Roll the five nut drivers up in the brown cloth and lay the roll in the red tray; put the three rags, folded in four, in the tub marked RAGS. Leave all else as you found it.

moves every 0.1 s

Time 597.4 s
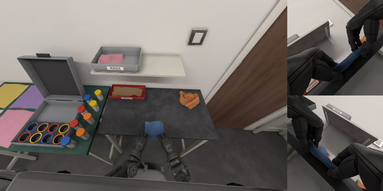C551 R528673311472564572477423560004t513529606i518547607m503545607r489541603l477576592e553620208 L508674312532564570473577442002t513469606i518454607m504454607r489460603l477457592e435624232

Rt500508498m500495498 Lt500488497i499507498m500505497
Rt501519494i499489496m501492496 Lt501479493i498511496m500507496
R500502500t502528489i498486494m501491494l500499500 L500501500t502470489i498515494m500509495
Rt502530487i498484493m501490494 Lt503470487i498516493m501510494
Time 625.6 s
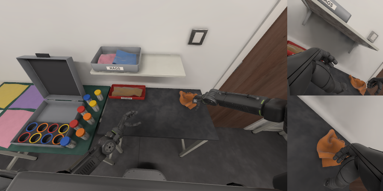C551 R592655359498599487512514598049t513508605i517570605m503571605r489571602l477572592e614564286 L494633325594517531528517405049t513492605i518430605m503430605r489429602l477427592e415617232

hold
R498511499500504500500e494505505
R496523498500509500500e489513509
R496528498500511500500
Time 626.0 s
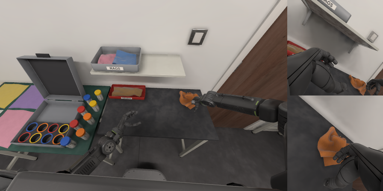C551 R592660359497599486518514597050t513508605i517570605m503571605r489571602l477572592e612565287 L494633325594518531528517405049t513492605i518430605m503430605r489429602l477427592e415617232

R496526499500511500500
R498521501500508500500
R499517503
R499513506501503500500
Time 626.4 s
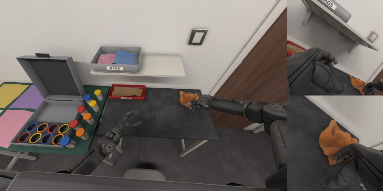C551 R591667360496599486527514595050t513508605i517570605m503571605r489571602l477572592e608571290 L494633325594518531528517405049t513492605i518430605m503430605r489429602l477427592e415617232

R500511506
R500508506500502499500
R500507504500501499500
R500505503
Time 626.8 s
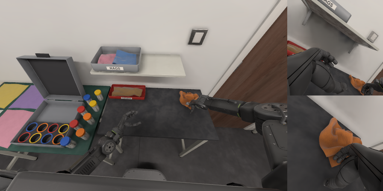C551 R591671362496599487529514595050t513508605i517570605m503571605r489571602l477572592e605574292 L494633325594518531528517405049t513492605i518430605m503430605r489429602l477427592e415617231

R500503502
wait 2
Ri501501500
hold
Rm501501500
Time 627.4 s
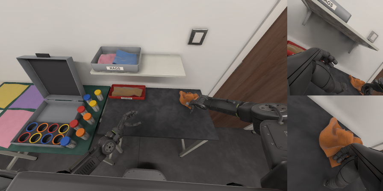C551 R592672363496599487529514595050t513508605i518570605m503570605r489571602l477572592e604575292 L494633325594517531528517405049t513492605i518430605m503430605r489429602l477427592e415617232

hold
R499500497
R498501495
R498501494
R498501493
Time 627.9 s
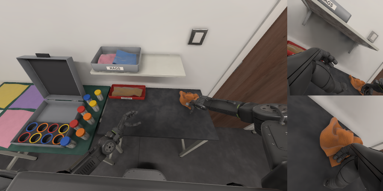C551 R591672362496599487529513595050t513508605i518571605m504571605r489571602l477572592e604575292 L494633325594517531528517405049t513492605i518430605m503430605r489429602l477427592e415617232

R497501490
R495501486m499500501
R493501484i499499500
R492501483499499501500
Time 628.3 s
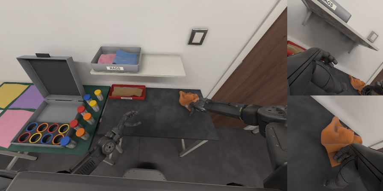C551 R589672358496599487529513595050t513508605i518571605m503571605r489571602l477572592e607575290 L494633325594517531528517405049t513492605i518430605m503430605r489429602l477427592e415617232

R493501483
R493501483e506498495
R493501483500499500500e505499496
R493501483m500499500
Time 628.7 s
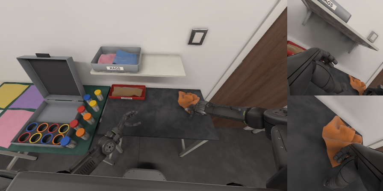C551 R587672352496599488528513595050t513508605i517571605m503571605r489571602l477572592e610574287 L494633325594517531528517405049t513492605i518430605m503430605r489429602l477427592e415617232

R492501483
R493501484499499500500
R493501484i501500500
R493501484
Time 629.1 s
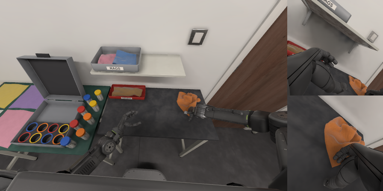C551 R585672347497599487527513595050t513508605i517571605m503570605r489571602l477572592e612574285 L494633325594517531528517405049t513492605i518430605m503430605r489429602l477427592e415617232

R493501483499499501500m501500501
R492501483
R492501483i500499500
R493501483500499500500
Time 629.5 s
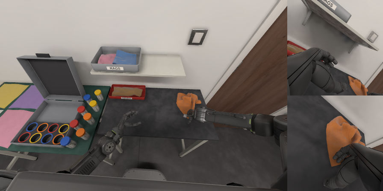C551 R582672342496599487526513596050t513508605i518571605m504570605r489571602l477572592e614575282 L494633325594517531528517405049t513492605i518430605m503430605r489429602l477427592e415617232

R493501484
R493501484
R493501484499499501500
R494501484
